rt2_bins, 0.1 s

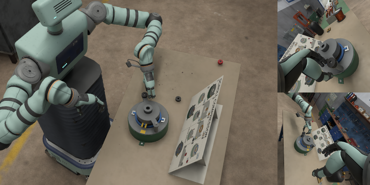R 435 -241 381, 0 0 -100, 64 77 0, 55, tips 12 5 105, 18 72 105, 3 73 106. L 478 94 139, 0 0 -100, -77 64 0, 30, tips 13 -18 105, 17 -60 105, 3 -60 105. Base. Camera 980 -699 1367, -35 50 -79, 84 54 -4

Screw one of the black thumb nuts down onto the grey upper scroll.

0 128 128 128 128 128 128 81 128 128 128 128 128 128 128 128 128 125 121 128 128 128 128 167 128 128 128 128 128 128 128 128 128 128 128 128
